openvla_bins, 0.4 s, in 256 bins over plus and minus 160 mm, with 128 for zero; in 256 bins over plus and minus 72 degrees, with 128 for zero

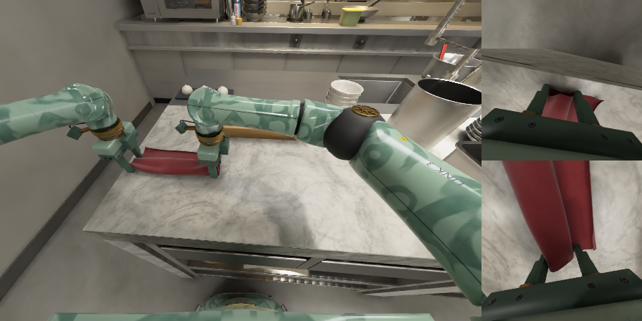R -78 22 518, -1 66 75, 11 -75 66, 48. L -342 6 532, 1 65 76, 10 -76 65, 47. Base. Head 0 49. Camera 417, 0 -66 -75

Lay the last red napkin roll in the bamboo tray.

128 129 127 128 128 128 81 128 129 127 128 128 128 82 128 128 128 128 128
